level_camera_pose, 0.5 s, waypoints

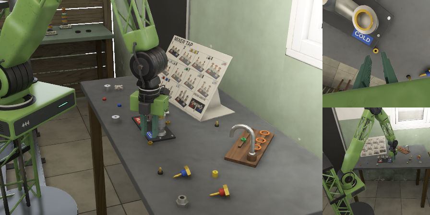R -35 583 1106, 0 100 -1, 92 0 -39, 26. Base. Camera 616, 0 40 92, 100 0 0
R491646527500600499592500461026 B500500500

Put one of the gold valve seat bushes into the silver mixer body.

R492646527500600499598500478026 B500500499
